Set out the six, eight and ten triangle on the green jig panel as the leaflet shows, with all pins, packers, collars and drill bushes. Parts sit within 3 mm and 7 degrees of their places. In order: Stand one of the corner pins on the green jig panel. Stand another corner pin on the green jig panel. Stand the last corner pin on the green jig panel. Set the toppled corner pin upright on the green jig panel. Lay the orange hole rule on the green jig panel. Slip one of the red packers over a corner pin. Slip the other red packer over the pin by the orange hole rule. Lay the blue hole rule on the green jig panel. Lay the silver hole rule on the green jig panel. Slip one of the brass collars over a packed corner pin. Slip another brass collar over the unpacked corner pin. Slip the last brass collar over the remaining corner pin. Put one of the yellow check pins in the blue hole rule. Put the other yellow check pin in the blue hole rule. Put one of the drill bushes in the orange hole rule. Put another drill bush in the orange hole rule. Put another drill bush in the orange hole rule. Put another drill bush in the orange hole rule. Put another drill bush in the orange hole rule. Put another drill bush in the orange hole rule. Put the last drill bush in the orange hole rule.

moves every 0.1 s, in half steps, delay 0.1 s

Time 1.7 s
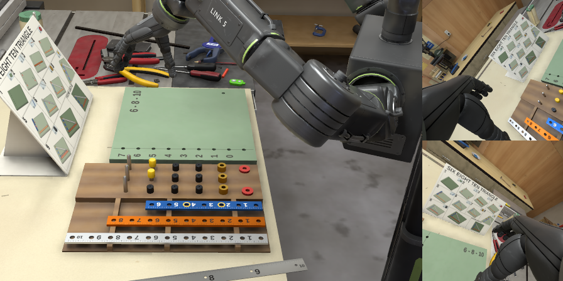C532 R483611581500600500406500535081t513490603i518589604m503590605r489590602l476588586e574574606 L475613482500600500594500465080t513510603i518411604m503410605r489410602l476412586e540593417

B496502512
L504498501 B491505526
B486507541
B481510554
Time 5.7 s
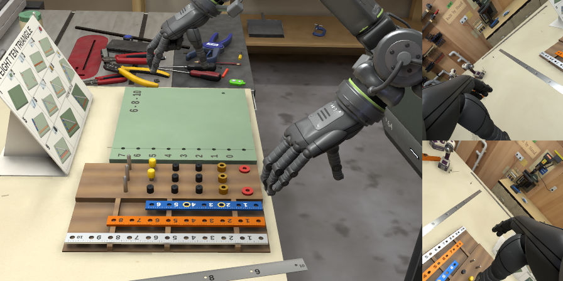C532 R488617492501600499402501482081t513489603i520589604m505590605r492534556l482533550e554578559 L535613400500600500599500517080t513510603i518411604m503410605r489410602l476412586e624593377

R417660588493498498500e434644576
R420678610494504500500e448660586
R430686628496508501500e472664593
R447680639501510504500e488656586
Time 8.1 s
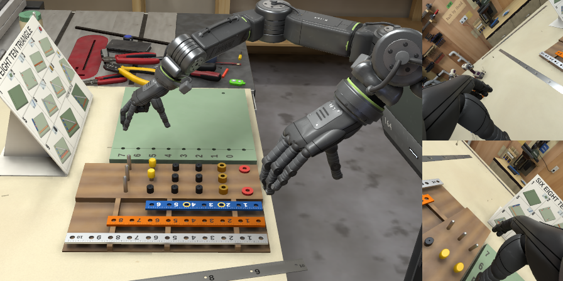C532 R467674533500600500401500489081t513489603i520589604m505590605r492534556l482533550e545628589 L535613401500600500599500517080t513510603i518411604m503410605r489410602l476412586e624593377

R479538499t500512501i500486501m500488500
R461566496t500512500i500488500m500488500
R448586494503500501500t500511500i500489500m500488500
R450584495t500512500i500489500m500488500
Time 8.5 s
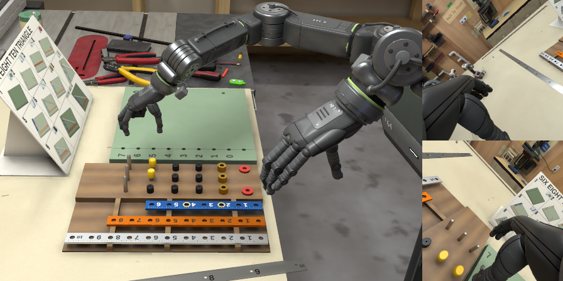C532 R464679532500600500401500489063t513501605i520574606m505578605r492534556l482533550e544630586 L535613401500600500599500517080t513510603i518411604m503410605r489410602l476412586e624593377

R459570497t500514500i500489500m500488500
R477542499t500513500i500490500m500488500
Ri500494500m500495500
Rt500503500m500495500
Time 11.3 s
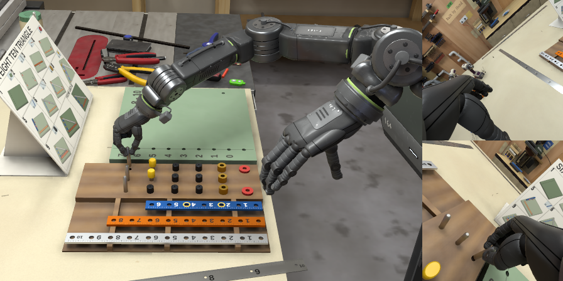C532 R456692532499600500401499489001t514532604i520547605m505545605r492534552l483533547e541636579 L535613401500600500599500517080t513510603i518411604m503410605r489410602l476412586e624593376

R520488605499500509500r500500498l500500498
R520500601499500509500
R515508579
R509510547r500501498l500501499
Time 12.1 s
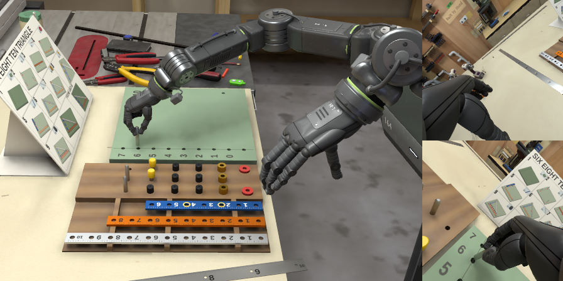C532 R459691553494600499401494489001t513532604i520546606m505545605r492535548l482534544e550636594 L534613401500600500599500517080t513510603i518411604m503410605r489410602l476412586e624593377

hold
hold
R503500501
R503502501503500501500
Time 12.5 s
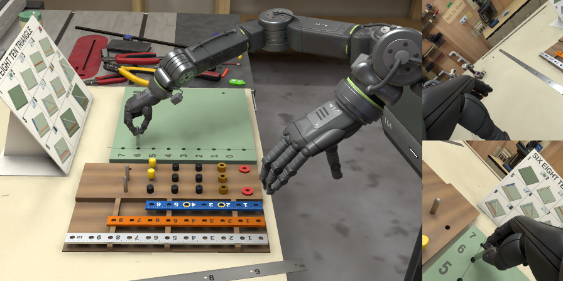C532 R460691553494600499401494489001t513531604i520546605m505545605r491536547l482535543e550636594 L535613401500600500599500517080t513510603i518411604m503410605r489410602l476412586e624593377

R503506501
R504508501
R504510501
R503512501
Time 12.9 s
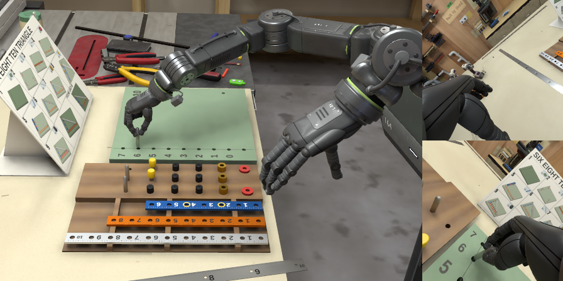C532 R460692553493600500401493489001t513531604i520546605m505545605r491536547l482535543e550636594 L535613401500600500599500517080t513510603i518411604m503410605r489410602l476412586e624593377

R503512501
R503512501
R503512501
R503512501t498507498
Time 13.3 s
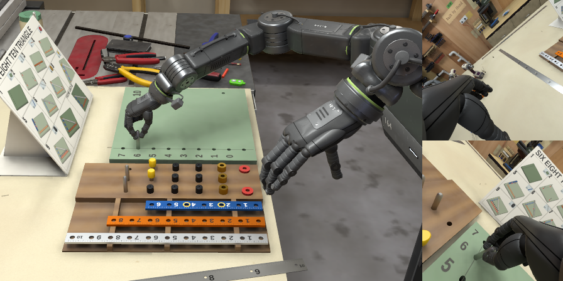C532 R460694553493600500401493489001t513531604i520546605m505545605r491536547l482535543e550637594 L535613401500600500599500517080t513510603i518411604m503410605r489410602l476412586e624593377

R502510499
R502510499
R502510499t501507498i499496499m500496498
R503510501e494498494
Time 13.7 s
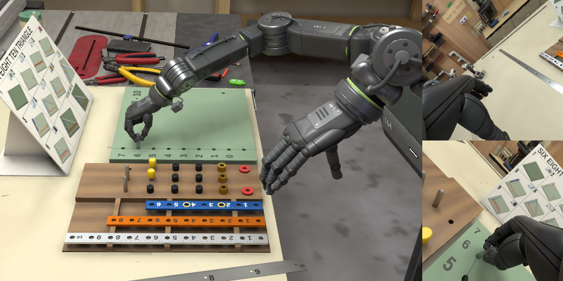C532 R460696553493600500401493489001t512531604i520546605m505545605r491536547l482535543e549638594 L535613401500600500599500517080t513510603i518411604m503410605r489410602l476412586e624593377

R503508501
hold
hold
hold
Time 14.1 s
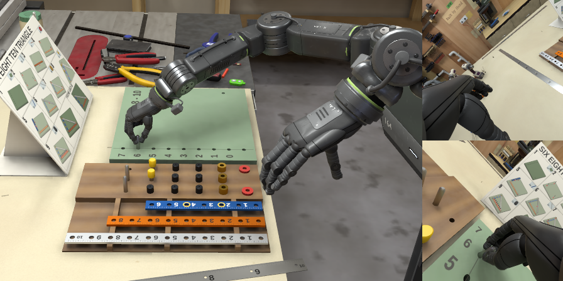C532 R460697553493600500401493489001t513531604i520546606m505545605r491536547l482535543e549638593 L535613401500600500599500517080t513510603i518411604m503410605r489410602l476412586e624593377

hold
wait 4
R503502501t500504499i499498499m500498499
Rt501500500i500499500m500499500
Rt500499500i500501500m500501500
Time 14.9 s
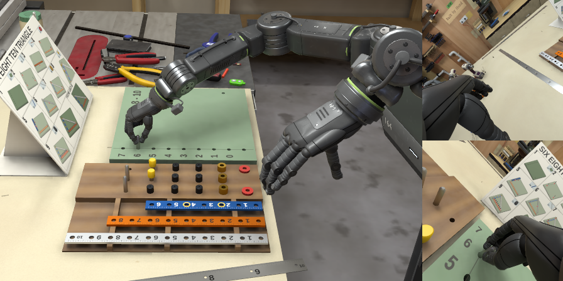C532 R460698553493600500401493489002t513531605i520546606m505545605r491536547l482535543e549638593 L535613401500600500599500517080t513510603i518411604m503410605r489410602l476412586e624593377

Rt500498500i500502500m500502500
Rt500498500i500503500m500503500
R502496499t500497500i500503500m500504500
R502480499t500492500i500509500m500510500r500500502l500500502
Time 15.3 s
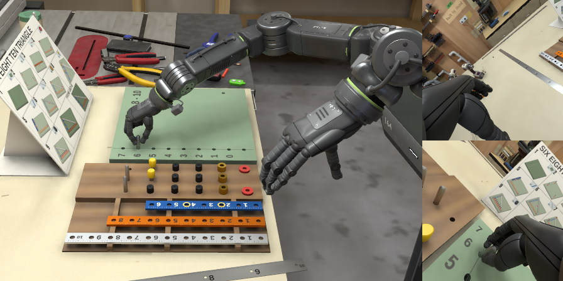C532 R460698553493600500401493489006t513529605i520549606m505547605r491536547l482535543e549638593 L535613401500600500599500517080t513510603i518411604m503410605r489410602l476412586e624593377

R504462499t499499500i500502500m500503500r500499503l500499503
R501450491t499495500i500505499m500506500r500498504l501498505
R501448477499500498500t499496500i500504499m500505500r500499504
R495460445499500496500r500500503l500500503
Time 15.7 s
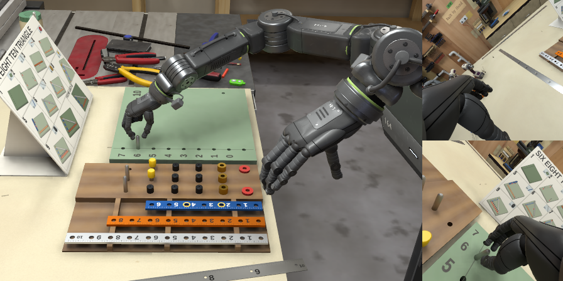C532 R460693552493600500401493489018t513524605i520554606m505554605r491534551l482533547e549636594 L535613401500600500599500517080t513510603i518411604m503410605r489410602l476412586e624593377

R493476414500500494500r500501503l500500501
R489488390500500494500r500500502l500500502
R489496377499500492500r500500502e455498414
R490500379e456498409
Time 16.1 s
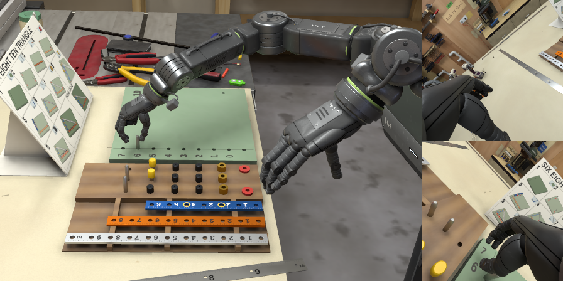C532 R458689539497600500401497489025t512521605i520558605m505558605r491534554l482533549e545635587 L535613401500600500599500517080t513510603i518411604m503410605r489410602l476412586e624593377

R493506389500500494500
R495516420
R498522450
R499520479
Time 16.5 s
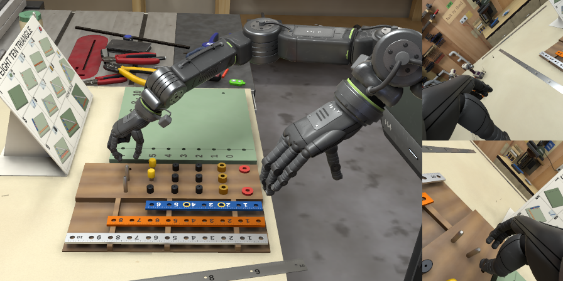C532 R457690522500600500401501489025t512520605i520558605m505558605r491534555l482533550e538635573 L535613400500600500599500517080t513510603i518411604m503410605r489410602l476412586e624593377

hold
hold
hold
hold
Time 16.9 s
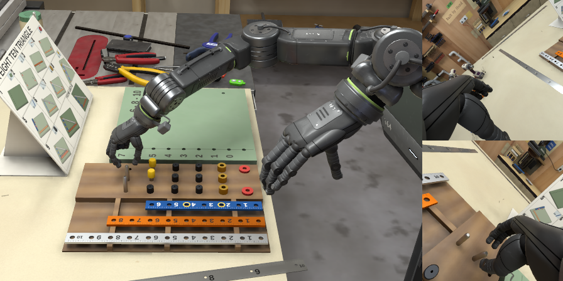C532 R456692520500600500401500489025t512520605i520558605m505558605r491534555l482533550e538637571 L535613401500600500599500517080t513510603i518411604m503410605r489410602l476412586e624593377

hold
hold
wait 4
R503512501
R503524501
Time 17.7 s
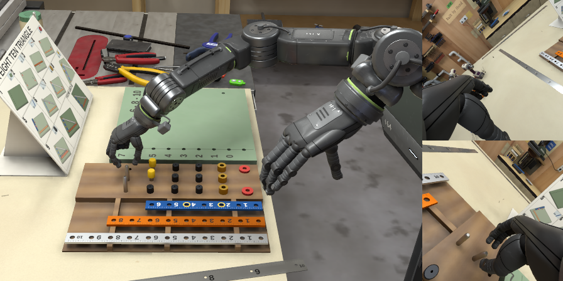C532 R456693520500600500401500489025t512520605i520558605m505558605r491534555l482533550e538637571 L535613401500600500599500517080t513510603i518411604m503410605r489410602l476412586e624593377

R503530501
R503526501t500504500i500498500m500497500
R503518501t500506500i500496500m500495500
Rt500506500i500496500m500495500
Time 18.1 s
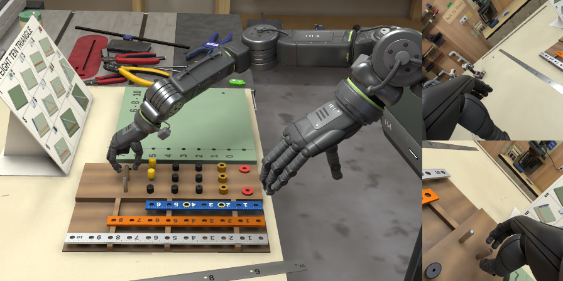C532 R456697520500600500401500489024t512521605i520558605m505558605r491534555l482533550e538639570 L535613401500600500599500517080t513510603i518411604m503410605r489410602l476412586e624593377

Rt500506500i499496500m500494500
Rt500505500i499496500m500494500
Rt500505500i500496500m500494500
Rt500505500i500496500m500494500
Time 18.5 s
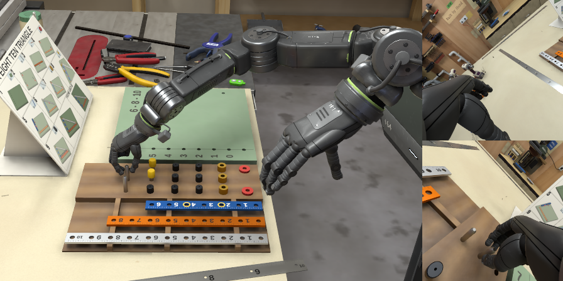C532 R456698520500600500401500489011t512528605i520553605m505550606r491534555l482533550e538639570 L535613401500600500599500517080t513510603i518411604m503410605r489410602l476412586e624593377

Rt500506499i500495500m500494499
Rt500506499i500495500m500494499
Rt500503499i500499500m500498499
R503496501t501508498i499498499m500498499l501500499
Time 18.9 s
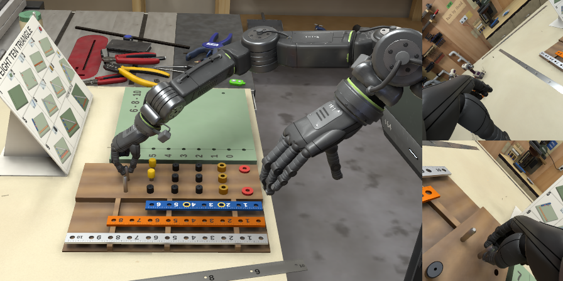C532 R456698520500600500401500489003t513532605i520549606m505545606r491534555l482533550e538639570 L535613401500600500599500517080t513510603i518411604m503410605r489410602l476412586e624593377

R503486501t501512496i499496498m500497498r500500498l501500498
R503470501t501513495i499494497m499495497
R503456503i499493497r500500498l501500498
R508448504498498501500t501508497m500498499r500500498l501500498
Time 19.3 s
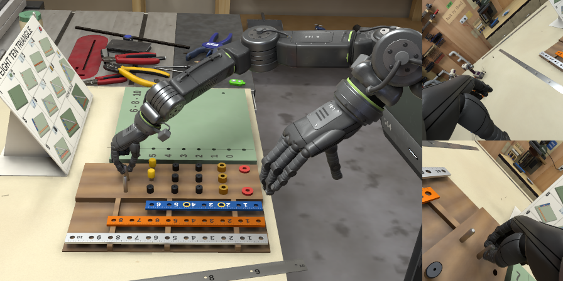C532 R456696520500600500401500489000t513534604i521550606m505543604r491534554l482533548e538639570 L534613401500600500599500517080t513510603i518411604m503410605r489410602l476412586e624593377

R525442513499494503500t501506499i498492498m500498500r500500498
R545442523499492503500r500500498l500500498e519468559
R574454541499488503500t502507498m500498499r500500498l500500498e535472587
R598470554499484503500t502509496i498492497r500500498e552478607
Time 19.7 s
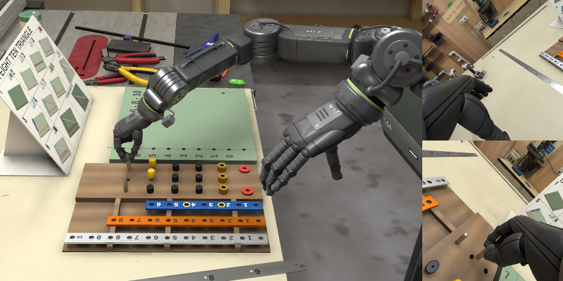C532 R459688521499600500401499487000t512534605i521549606m505541604r492534551l483533546e539635576 L534613400500600500599500517080t513510603i518411604m503410605r489410602l476412586e624593377

R613486564499482503500t502510496m500497498r500500498l500500498
R620494566498480501500t502511496i498491497r500501498
R625498566498480501500l500501499
R625498566498480501500r500501498
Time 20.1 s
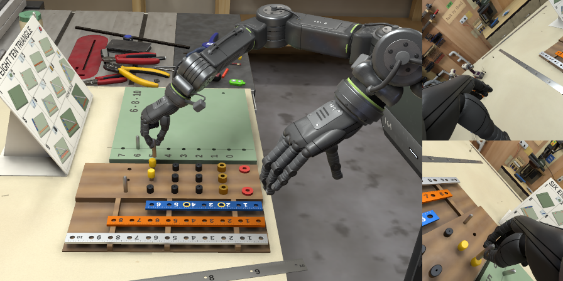C532 R475684530497600499403497478000t512534604i521549606m505541604r492534549l482533544e549632594 L535613401500600500599500517080t513510603i518411604m503410605r489410602l476412586e624593377

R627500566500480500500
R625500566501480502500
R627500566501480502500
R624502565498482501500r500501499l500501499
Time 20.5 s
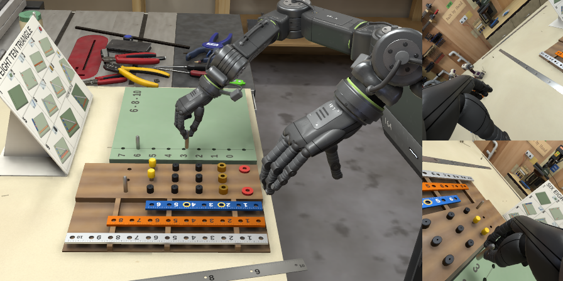C532 R495684541495600498406495467000t512535604i521549606m505541604r492535547l482534544e565632610 L535613401500600500599500517080t513510603i518411604m503410605r489410602l476412586e624593377

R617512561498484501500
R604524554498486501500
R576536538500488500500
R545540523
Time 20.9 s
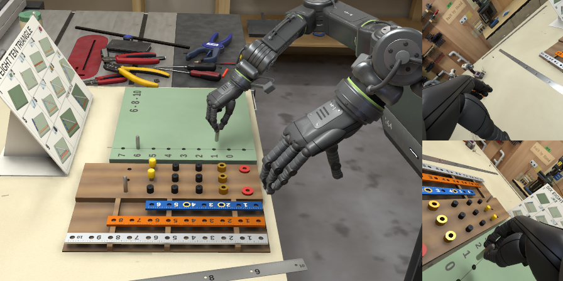C532 R512684550494600497409493459000t512535604i521549606m505541604r492536547l482535543e584631620 L535613401500600500599500517080t513510603i518411604m503410605r489410602l476412586e624593377

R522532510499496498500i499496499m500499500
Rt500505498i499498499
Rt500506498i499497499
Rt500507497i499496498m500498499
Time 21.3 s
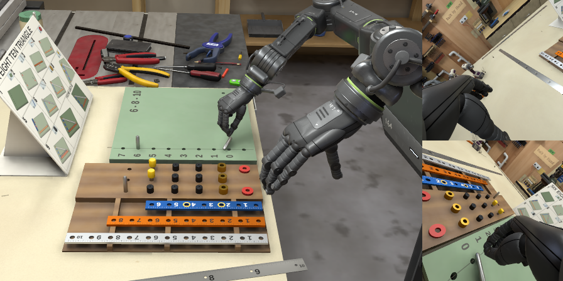C532 R519691554494600497411493455000t514539603i520546605m505540603r492536547l482535543e590631622 L534613401500600500599500517080t513510603i518411604m503410605r489410602l476412586e624593377

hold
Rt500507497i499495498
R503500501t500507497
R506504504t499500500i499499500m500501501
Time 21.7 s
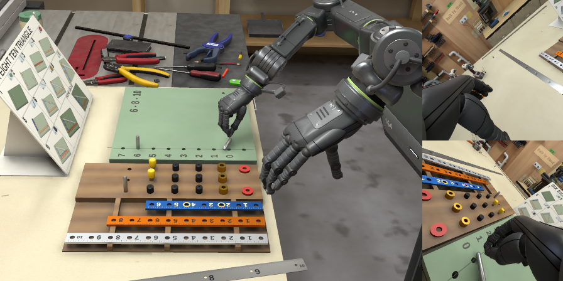C532 R520691554494600497411493456000t514540603i520546605m505539603r492536547l482535543e590631622 L535613401500600500599500517080t513510603i518411604m503410605r489410602l476412586e624593377

R508508504r500500501l500500501
R508510504t499500500r500499503l500499502
R504512501
R503512501l501499502
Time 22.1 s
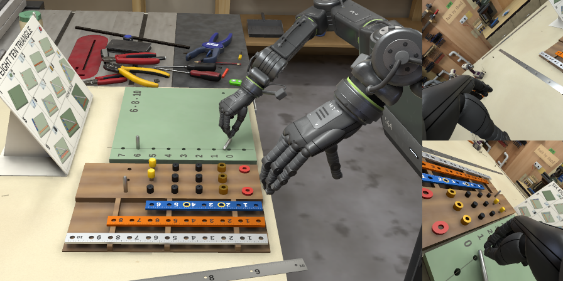C532 R520692555494600497411493456000t514539603i519547605m505540604r492535548l482534544e591631623 L535613401500600500599500517080t513510603i518411604m503410605r489410602l476412586e624593377

R502514499t499500499m500501500r500500501
R502514499r500500501
R502514499l500500501
R503514501m500501501
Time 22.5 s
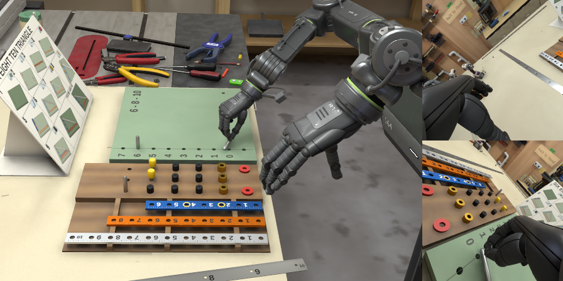C532 R520695555494600497411493456000t514538603i519547605m505540604r492535550l482534545e590632622 L535613401500600500599500517080t513510603i518411604m503410605r489410602l476412586e624593377

R503514501
R503514501
R502510499
R502506499
